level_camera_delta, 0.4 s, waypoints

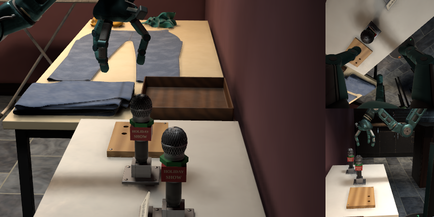R -107 307 1208, -3 100 0, -98 -3 -22, 100, tips 0 -58 152, 50 29 153, -50 29 153. Base. Camera 605, 0 33 94, 100 -1 0

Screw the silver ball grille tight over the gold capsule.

done
